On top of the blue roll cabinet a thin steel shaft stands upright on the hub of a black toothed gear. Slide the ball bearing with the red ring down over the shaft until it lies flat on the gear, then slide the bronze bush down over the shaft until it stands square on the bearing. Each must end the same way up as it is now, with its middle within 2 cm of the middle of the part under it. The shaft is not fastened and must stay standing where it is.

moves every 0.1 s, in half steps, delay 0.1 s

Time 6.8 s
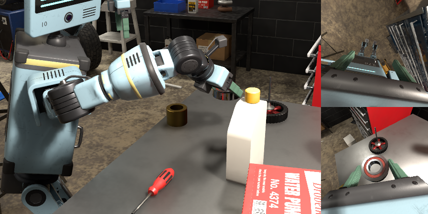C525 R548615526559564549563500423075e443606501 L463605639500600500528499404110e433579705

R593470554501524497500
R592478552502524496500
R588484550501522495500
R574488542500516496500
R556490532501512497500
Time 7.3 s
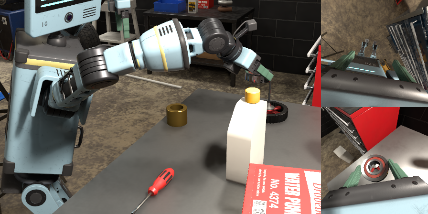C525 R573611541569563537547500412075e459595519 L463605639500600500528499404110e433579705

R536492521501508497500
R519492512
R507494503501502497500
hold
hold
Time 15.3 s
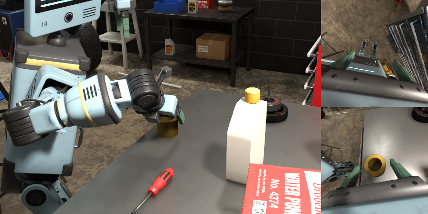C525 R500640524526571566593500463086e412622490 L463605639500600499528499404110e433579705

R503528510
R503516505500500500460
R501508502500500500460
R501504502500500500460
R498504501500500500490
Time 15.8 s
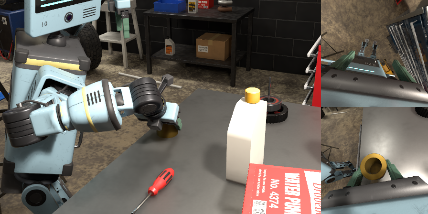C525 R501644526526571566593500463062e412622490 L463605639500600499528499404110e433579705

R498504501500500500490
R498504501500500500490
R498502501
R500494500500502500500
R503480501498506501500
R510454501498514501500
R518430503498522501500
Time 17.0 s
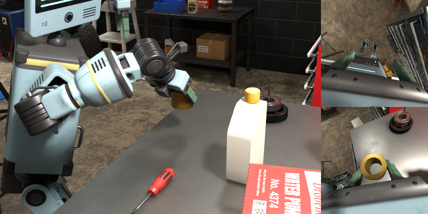C525 R517621529543574552576501435061e424613493 L464605639500600500528499404110e433579705

R575458520501522497500
R580464520501522497500
R588466522501522497500
R596470524501520497500e565448550
R600474526501518495500
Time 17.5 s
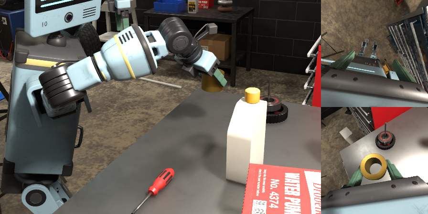C525 R541613536553573543562501422061e439599504 L463605639500600500528499404110e433579705

R600478526501518495500
R598480527500518496500
R596482529500518496500
R593486526501516497500
R583488522501512497500
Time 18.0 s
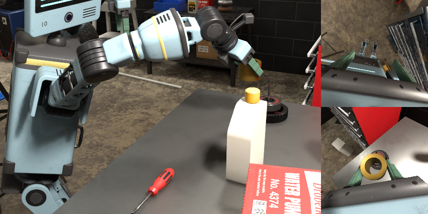C525 R568610544560572534549501413061e460592523 L463605639500600500528499404110e433579705

R566488516500510496500
R547488512500508496500
R526488508500504496500
R510492505
hold
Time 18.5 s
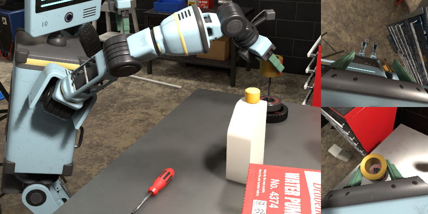C525 R580609547563571531544500410061e471594534 L464605639500600499528499404110e433579705

R500494500
hold
hold
hold
hold
R496492500
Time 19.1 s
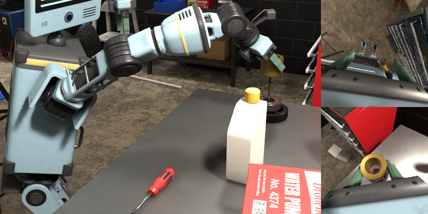C525 R580609547563571531544500410061e472594534 L464605639500600499528499404110e433579705

hold
hold
hold
R498506504
R498518508
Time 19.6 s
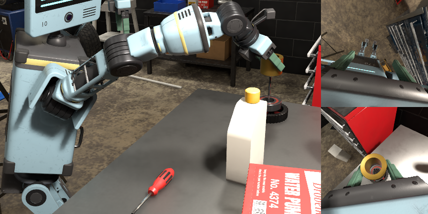C525 R580610548563571531544500410061e471594534 L464605639500600499528499404110e433579705

R499538510
R498556508
R498566504502500499500
R497564502
R496548500
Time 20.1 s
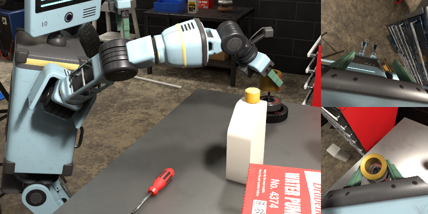C525 R580626549564571531544500410061e468596527 L464605639500600499528499404110e433579705

R497530502
R497516502
R497508499
R497500499
R497498499
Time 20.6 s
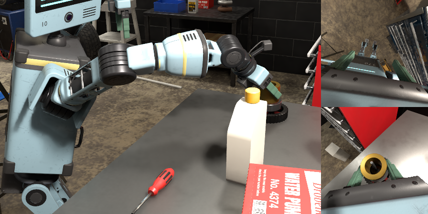C525 R580631549563571531544500410061e468597525 L464605639500600499528499404110e433579705

hold
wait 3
R500496500
R500498500
hold
hold
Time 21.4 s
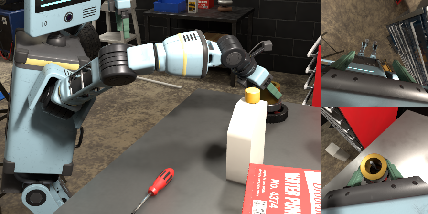C525 R580631549564571531544500410061e468597525 L463605639500600499528499404110e433579705

R498500501500500500521
hold
hold
hold
R498500497
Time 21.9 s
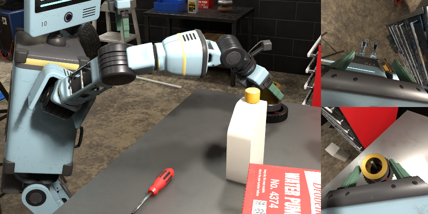C525 R580631549564571531544500410082e468597525 L463605639500600499528499404110e433579705

R492492495
R480480491
R466468486
R453456479
R445448475
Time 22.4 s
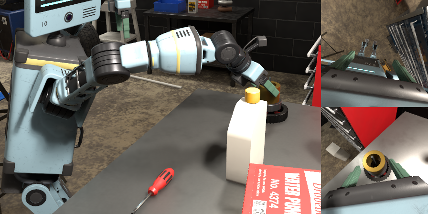C525 R573625546564571531544500410082e461594521 L463605639500600499528499404110e433579705

R447448474
R453452477
R464464482
R475478489
R488488496
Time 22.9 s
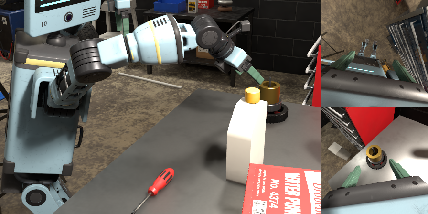C525 R562613540564571531544500410082e451591516 L463605639500600499528499404110e433579705

hold
R500498500
hold
hold
hold
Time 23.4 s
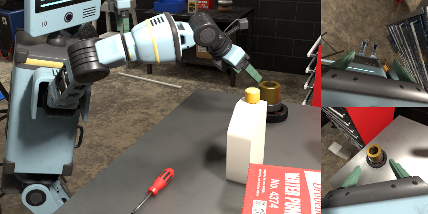C525 R561613540564571531544500410082e451591516 L463605639500600499528499404110e433579705

hold
hold
hold
hold
hold
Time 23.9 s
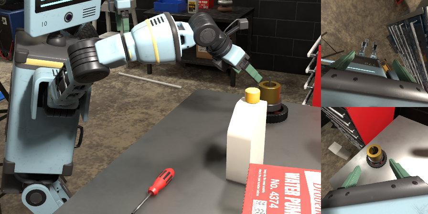C525 R561613540564571531544500410082e451591516 L463605639500600499528499404110e433579705

done
